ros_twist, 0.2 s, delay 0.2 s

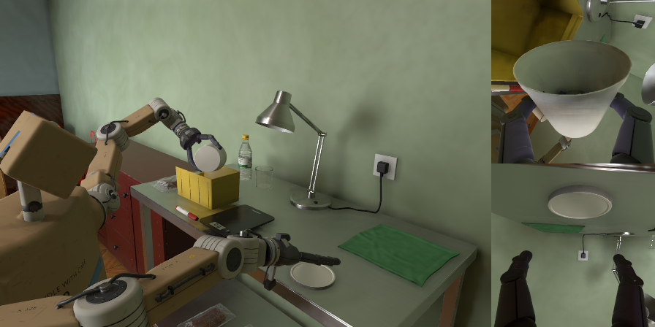R 652 118 97, 66 68 -32, -72 69 0, 126, tips 0 -74 146, 0 74 147. L 326 580 197, 70 -47 -53, 65 12 76, 93, tips 0 57 146, 0 -53 147. Camera 544 -652 535, -6 96 -28, 100 7 1

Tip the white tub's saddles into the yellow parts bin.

right_twist: {linear: {x: 0.000, y: 0.000, z: 0.000}, angular: {x: 0.00, y: 0.00, z: 0.00}}
right_gripper: {position: 0.126}
right_thumb: {thumb_x: 0.000, thumb_y: 0.000, thumb_z: 0.000}
right_index: {index_x: 0.000, index_y: 0.000, index_z: 0.000}
left_twist: {linear: {x: -0.001, y: 0.020, z: 0.011}, angular: {x: -0.24, y: 0.01, z: 0.00}}
left_gripper: {position: 0.078}
left_thumb: {thumb_x: 0.000, thumb_y: 0.000, thumb_z: 0.000}
left_index: {index_x: 0.000, index_y: 0.000, index_z: 0.000}
